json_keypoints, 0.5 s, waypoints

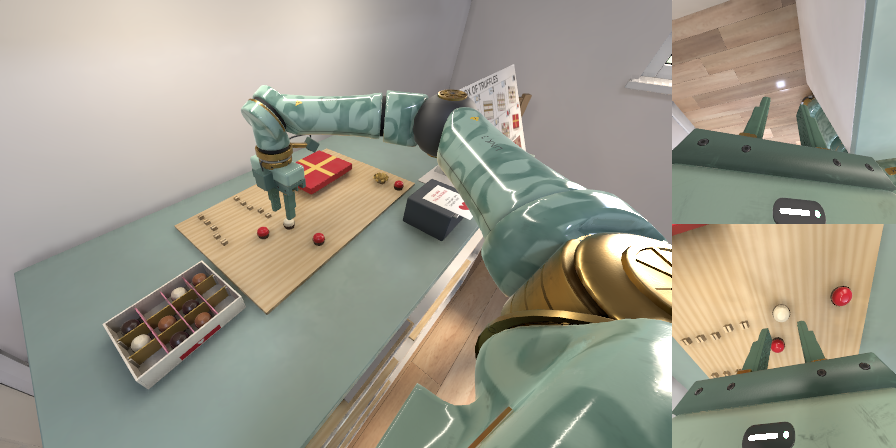R 594 -314 870, 1 1 -100, -100 -8 -1, 37. L 550 310 888, 0 -1 -100, -45 -89 1, 38. Base. Head -46 42. Camera 188 -61 1239, 51 -54 -67, -72 -69 0
{"right": {"points": [593.2, -315.9, 990.4, 622.5, -312.1, 870.6, 565.2, -316.4, 870.2]}, "left": {"points": [550.1, 311.2, 1008.4, 537.2, 284.4, 888.6, 563.1, 336.4, 888.3]}, "base": [0.0, 0.0, 0.000], "head": [-0.810, 0.727]}

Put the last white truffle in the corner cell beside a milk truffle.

{"right": {"points": [595.1, -327.0, 980.3, 625.0, -323.9, 860.7, 567.7, -328.3, 860.0]}, "left": {"points": [550.2, 311.4, 1008.3, 537.2, 284.7, 888.5, 563.1, 336.7, 888.2]}, "head": [-0.808, 0.727]}
